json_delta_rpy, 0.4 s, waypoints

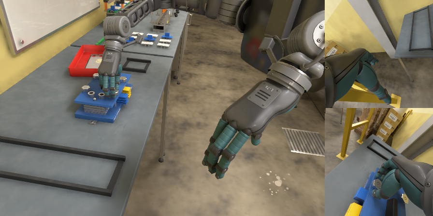R 515 -288 87, -1 1 -100, 69 72 0, 37, tips 15 21 124, 24 73 126, 6 73 125, -10 40 66. L 496 235 229, 0 0 -100, -100 0 0, 96, tips 15 12 123, 21 -106 124, 4 -106 125, -12 -107 122. Base. Camera 792 433 533, -46 -69 -56, -85 53 5

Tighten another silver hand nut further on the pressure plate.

{"right": {"position": {"x": -0.3, "y": -0.3, "z": -1.1}, "rotation": {"roll": -0.1, "pitch": 0.0, "yaw": -0.1}, "grip": 0.27, "thumb": {"thumb_x": 0.0, "thumb_y": 6.0, "thumb_z": 0.0}, "index": {"index_x": 0.0, "index_y": -6.0, "index_z": 0.0}, "middle": {"middle_x": 0.0, "middle_y": -5.0, "middle_z": 0.0}, "ring": {"ring_x": 0.0, "ring_y": 0.0, "ring_z": 0.1}}, "left": {"position": {"x": 0.3, "y": 0.0, "z": 0.2}}}
